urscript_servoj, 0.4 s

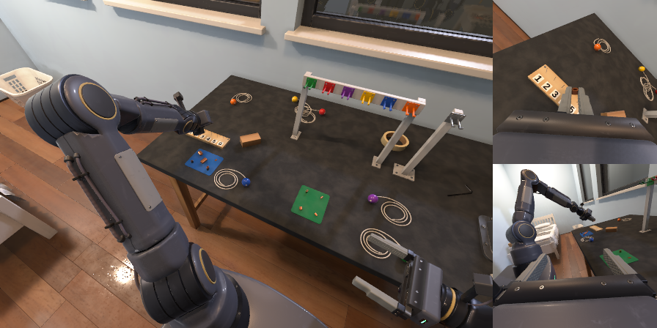R joints 48 21 20 136 56 72 33, 297 -106 156, 11 99 -7, 98 -12 -14, 110. L joints 52 23 20 99 -56 3 -126, 538 529 93, 72 23 -66, 56 -75 35, 12. Torso joints 379. Base. Camera 38 40 639, 56 33 -76, 51 -86 0
servoj([0.8350, 0.3578, 0.3519, 2.3668, 0.9843, 1.2536, 0.5758]) # right
rq_move(0) # right
servoj([0.9125, 0.4101, 0.3467, 1.7235, -0.9788, 0.0467, -2.2072]) # left
rq_move(227) # left
set_torso([0.379])
set_base([0.000, 0.000, 0.0000])

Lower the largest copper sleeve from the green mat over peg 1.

servoj([0.7521, 0.5425, -0.0660, 1.6132, -0.9736, -0.3706, -2.5834]) # left
rq_move(255) # left
set_base([0.000, 0.000, 0.0003])
